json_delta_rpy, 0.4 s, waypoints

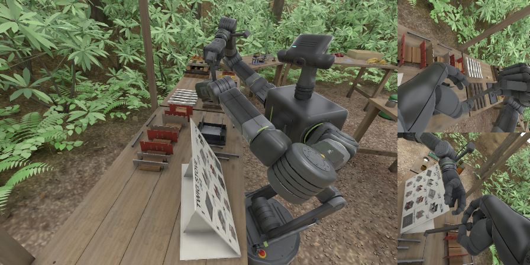R 365 -190 421, 16 20 -97, 62 74 26, 0, tips 18 36 107, 20 55 108, 7 45 63, -10 43 56, -22 41 51. L 387 -118 391, -56 -82 -12, -79 47 40, 30, tips 15 -24 124, 24 -70 125, 6 -70 125, -10 -40 66, -22 -39 60. Base. Camera 577 596 644, -16 -81 -56, -98 18 4

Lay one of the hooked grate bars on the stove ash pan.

{"right": {"position": {"x": -0.9, "y": 2.0, "z": 0.7}, "thumb": {"thumb_x": 0.9, "thumb_y": 7.9, "thumb_z": -4.0}, "index": {"index_x": 0.7, "index_y": -7.9, "index_z": -4.8}, "middle": {"middle_x": 0.0, "middle_y": 0.0, "middle_z": -0.1}, "ring": {"ring_x": -0.2, "ring_y": -0.5, "ring_z": 0.0}, "little": {"little_x": 0.8, "little_y": -0.9, "little_z": 0.7}}, "left": {"position": {"x": 0.2, "y": 0.3, "z": -0.1}, "thumb": {"thumb_x": -0.4, "thumb_y": 0.3, "thumb_z": 0.1}, "index": {"index_x": 0.5, "index_y": 0.0, "index_z": 0.1}, "middle": {"middle_x": 0.6, "middle_y": 0.4, "middle_z": -0.2}, "ring": {"ring_x": 0.5, "ring_y": 0.0, "ring_z": -0.1}, "little": {"little_x": 0.5, "little_y": 0.0, "little_z": 0.5}}, "base": {"forward": -0.1, "left": 0.0, "turn_left": 0.0}}
